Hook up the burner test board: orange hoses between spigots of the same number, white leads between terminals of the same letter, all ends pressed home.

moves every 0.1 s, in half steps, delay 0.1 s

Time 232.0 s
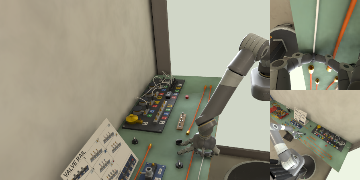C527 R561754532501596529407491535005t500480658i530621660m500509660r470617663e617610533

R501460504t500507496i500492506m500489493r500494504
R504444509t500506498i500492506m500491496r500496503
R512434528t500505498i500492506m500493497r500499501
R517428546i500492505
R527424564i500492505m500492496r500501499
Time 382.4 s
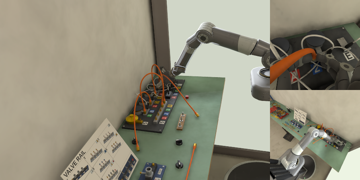C527 R519742729447568550566497575008t500481660i530627655m500512663r470530679e590620640

Rr500503497
Rr500501499
Rr500500501
Rr500493502
Rr500489503
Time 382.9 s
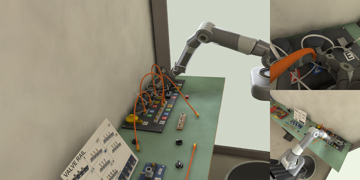C527 R519742729446568549566498575008t500481660i530627655m500513663r470531678e590620640

Rr500487501
Rr500488502
Rr500488502
R497498499r500487501
Rr500485499
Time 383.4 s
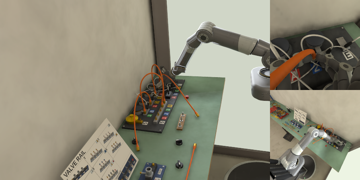C527 R520742729447569550567497574007t500481661i530627655m500511664r470526682e590620640

hold
hold
hold
hold
hold
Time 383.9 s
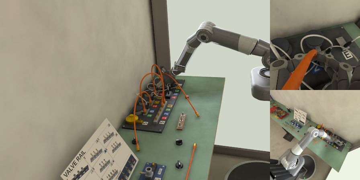C527 R520742729448569550567497574004t500484659i530627655m500512664r470525683e590620639

hold
hold
Rt500519485i500498502m500469470r500515503
R494502499t500495498m500509492r500606467
R494500499t500479504m500518493r500623443
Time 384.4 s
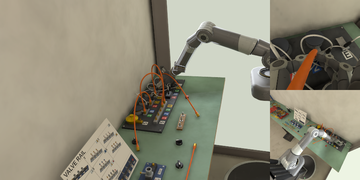C527 R519741729447569550567497574003t500487655i530626656m500513663r470548686e590620639

R500500500t500474507m500519494
R504494499t500483511i500499501m500493500r500523481
R512492499t500484512i500497502m500482500r500492508
R515486497t500490510i500497503m500480499r500490510
R511486495t500494505i500497502m500489498r500491508
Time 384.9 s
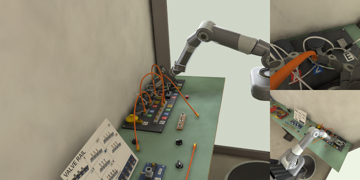C527 R519740729445568549566499575024t500463668i530622659m500511658r470623658e591618640

R507490493t500498499i500495504m500494500
R509492492t500510490i500503497m500517503r500506495
Rt500515484r500507493
R503498498t500514484m500516502
Rt500505494r500509491
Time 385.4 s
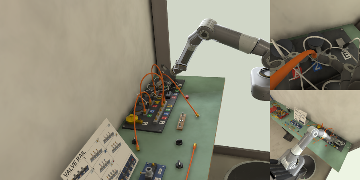C527 R520738728446568549566499575025t500475656i530624657m500523660r470619662e592616639

Rt500499501r500510491
Rt500497504r500513487
Rt500498503i500498502r500506494
Rt500499502i500494505r500497502
Rr500498502
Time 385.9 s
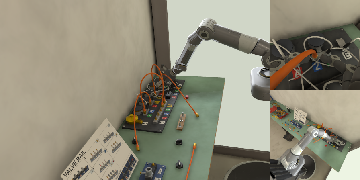C527 R520738728446568549566499575028t500474657i530623659m500525660r470621660e592616639

Rr500501499
Rr500503497
Rr500502498
Rr500503497
hold
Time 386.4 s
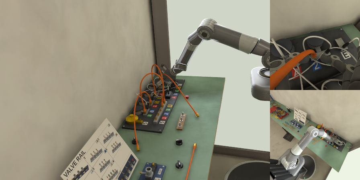C527 R521738728446568549566498575028t500473658i530619662m500525660r470617664e592615639

hold
Rr500505496
hold
Rr500504496
Rr500501499
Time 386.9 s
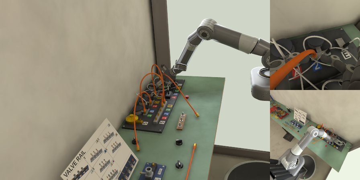C527 R520738728446568549566498575028t500473658i530619662m500525660r470619662e592616639

hold
Rr500501499
hold
hold
R499508506500494500500i500506495m500499500r500509493
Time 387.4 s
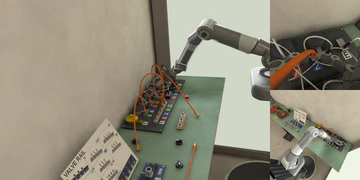C527 R520738728446568549566499575028t500473658i530619662m500525660r470616664e591616639

R495518511497488499500t500501500r500510491
R495524511497486499500r500510491
R496522512497488499500
R500516510498492501500r500504496
hold
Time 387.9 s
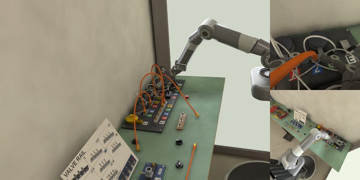C527 R518742729442570543559499581026t500474658i530624657m500524660r470627654e595618648

R501504502r500501499
Rr500502499
hold
Rr500498502
Rr500499501
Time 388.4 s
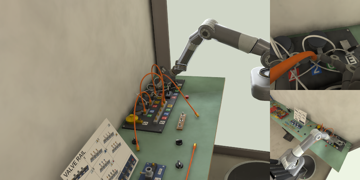C527 R519742730442570542558499581026t500474658i530624657m500524660r470628653e596619649

Rt500505500m500495500r500497503
hold
Rm500495500
Rt500503500m500495500r500499501
Rt500498500m500495500
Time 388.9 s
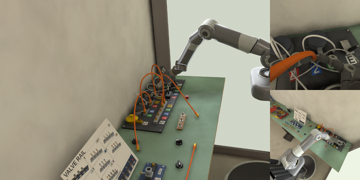C527 R519743730442569542558499581016t500479658i530624657m500518660r470625656e596619649

Rm500495500
Rm500495500
Rm500495500
Rt500505498i500499501m500495497r500499500
Rt500514494i500495504m500482489r500497503
Rt500523488i500493506m500469477r500495504
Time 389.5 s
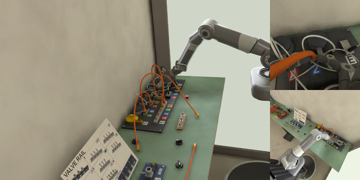C527 R519743730442569542558499581012t500478657i530624657m500513660r470622659e596619649

Rt500526483i500492506m500462467r500492506
Rt500525484i500492506m500463469
Rt500523486i500492506m500465473r500492506
Rt500520488i500492505m500469478r500492505
Rt500521487i500492505m500466475r500492505
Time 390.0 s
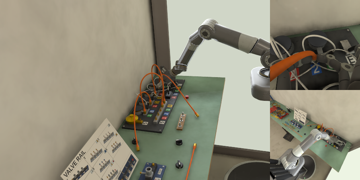C527 R519743730442569542558499581010t500481658i530612666m500514661r470613666e596619649

Rt500524484i500492505m500463470r500492505
Rt500526482i500492505m500460466r500492505
Rt500527481i500492505m500459464r500492505
Ri500491504r500492504
Rt500528481
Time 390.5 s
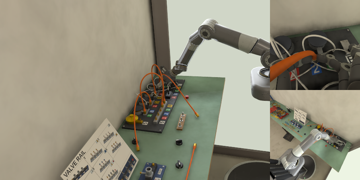C527 R519742730441569542558500581010t500481658i530600674m500514662r470601674e596619649

hold
Rt500528480i500499501m500458463r500497501
Ri500510496r500510494
Ri500520488r500523486
Ri500524484r500524485
Ri500522484r500519486
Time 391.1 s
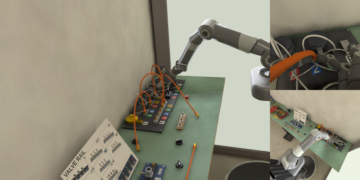C527 R519742729441569542558500581009t500481658i530608669m500514662r470611668e596619649

Rr500519482
Ri500507494r500516484
Rr500511489
hold
hold
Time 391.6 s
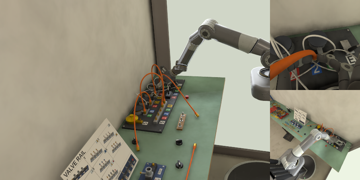C527 R519742729441569542558499581009t500481658i530624657m500514662r470629652e596619649

hold
R501500502498500501500
R503500501497500502500
R503506501
R503512501
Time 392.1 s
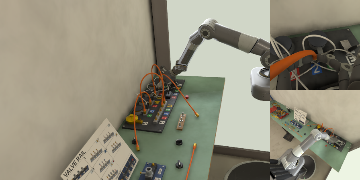C527 R519742729441569541558501581009t500482659i530623658m500514662r470630652e596618650

R503520501r500495505
R503526501r500492508
R503532501r500490510
R503536501r500490509
R504538499
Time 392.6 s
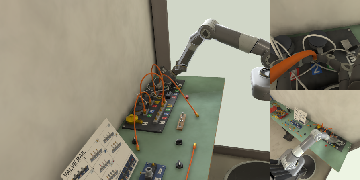C527 R519743730441569542558500582009t500482658i530623658m500514662r470622659e596620651

R504544499r500501499
R504546499
hold
Rr500510491
Rr500512489
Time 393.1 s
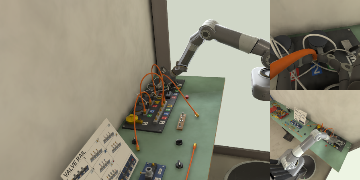C527 R518743730440569542557500582010t500482658i530623658m500515662r470619662e596620651

R504542499e490526500
R504530499r500505495e492518498
R504518499r500504496e497506499
R503506498r500504496e501498502
R502496499e503494501
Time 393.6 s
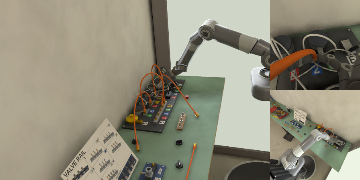C527 R518743730441569541558501582009t500482658i530623658m500514662r470625656e596619650

R502494499e501494497
Re499498498
hold
hold
R502498499t500495500i500502498m500492493r500498502
R502502499t500485500m500517496
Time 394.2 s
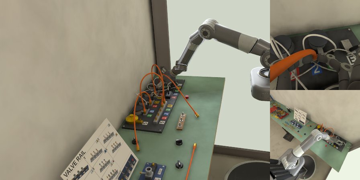C527 R519743730441570541557500582009t500482659i530623658m500514662r470626656e596619650

Rt500478500m500524496
R503500498t500479500m500527497r500499501
R510492493t500487500m500510501r500499501
R519480485t500490501m500499502r500499501
R532464473r500503496
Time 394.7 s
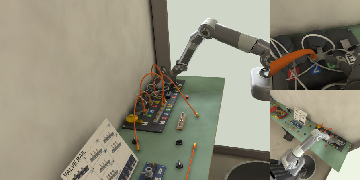C527 R520742729441570541557501582049t500463657i530623659m500536659r470621660e597616650

R551452465t500494500r500504495e511440466
R572446460t500499500r500506494e516428460
R591446455t500505500m500499500r500508492e525422459
R611454456499510496500t500506500r500515486e530424455
R612456455500512493500t500506500r500517483e532426451
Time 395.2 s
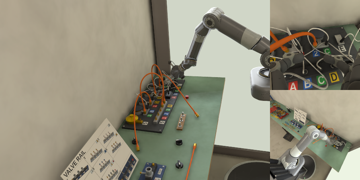C527 R538728717439569540555501583048t500462658i530623659m500533660r470611668e604598642

R611456456499516481500r500520480e529424432
R616450453500524468500r500527475
R625444442502534457500r500538467
R512488492501500502500t500499500m500501500r500547460e500500500 B500500500
R525488512503506505500r500548460 B500500501
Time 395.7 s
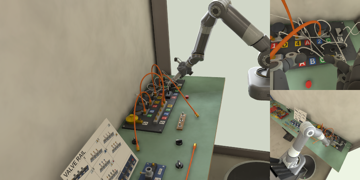C527 R544724705441575532547499589044t500465658i530623659m500533660r470604673e613585636

R539468525r500535466
R559474523r500526472
R535480498r500527472
R529490511r500528471
R537498526512532478500r500528471
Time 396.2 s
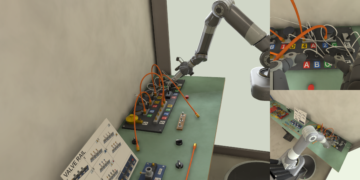C527 R542721704431568525540507591046t500464658i530623659m500533660r470613666e615588643

R548494528r500525472
R542490515r500524473
Rr500525473
R534492511r500525473
R532490508r500525473
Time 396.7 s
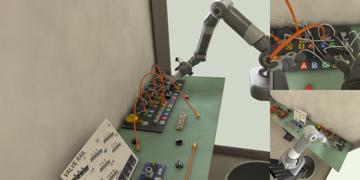C527 R544722707433569528542505591046t500464658i530623659m500533660r470613667e614588644

R529490507r500525473
R527492508r500525473
Rr500525473
R528488505r500525473
R526488507r500525473
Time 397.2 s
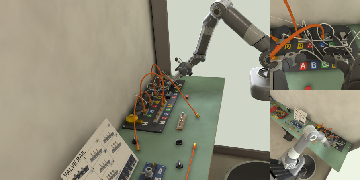C527 R543722707434570529543503590046t500464658i530623659m500533660r470613667e613588643

R520490518r500525473e468496442
R512490528r500525473
R504486531r500525473
R498484533r500524473
R498480533r500523474
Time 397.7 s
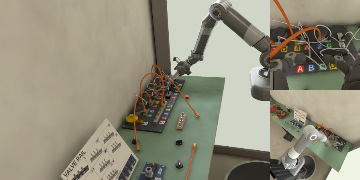C527 R541722713437571532547502588046t500464658i530623659m500533660r470616665e612590644

R500478532r500522475
R506482523r500522475
Rr500522475
Rr500522475
Rr500522475
